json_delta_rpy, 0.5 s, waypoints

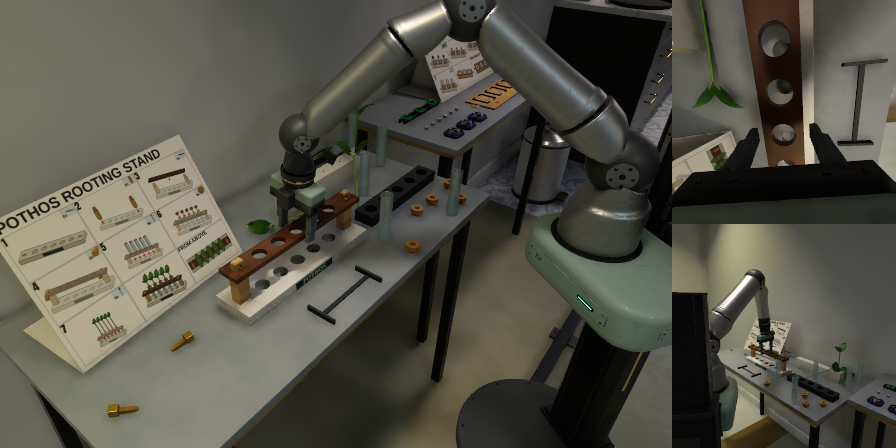R 581 -252 891, 5 -7 -100, -56 82 -9, 67. Camera 762 638 1523, -24 -79 -57, -96 29 0

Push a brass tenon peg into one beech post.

{"arm": {"position": {"x": 16.5, "y": 19.9, "z": 36.7}, "rotation": {"roll": -1.1, "pitch": 2.3, "yaw": 5.7}}}
